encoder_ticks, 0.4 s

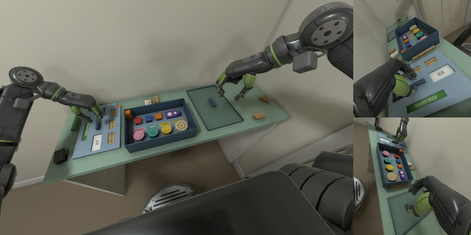R joints 126 87 -96 127 110 -75 -1, 342 -277 1001, 0 -1 -100, 70 71 -1, 35, tips 15 22 125, 24 72 125, 7 72 125, -10 40 66, -21 39 59. L joints 59 40 -37 75 95 -103 -58, 490 245 856, -14 0 -99, -1 100 0, 17, tips 15 -31 124, 24 -63 126, 6 -63 125, -10 -40 66, -21 -39 60. Torso joints 305. Base. Head -15 52. Camera 94 -21 1266, 60 -16 -79, -27 -96 0
3478,3033,953,3497,3304,1194,2038,35,15,22,125,24,72,125,7,72,125,-10,40,66,-21,39,59,2720,2505,1632,2904,3133,874,1394,17,15,-31,124,24,-63,126,6,-63,125,-10,-40,66,-21,-39,60,305,0,0,2048,1872,2637

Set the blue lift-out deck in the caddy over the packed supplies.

3478,3033,953,3497,3304,1194,2038,35,14,21,125,24,72,125,7,72,125,-10,40,66,-21,39,59,2701,2499,1626,2884,3119,890,1360,16,15,-33,124,24,-60,126,6,-60,125,-10,-40,66,-21,-39,59,305,0,0,2048,1872,2637
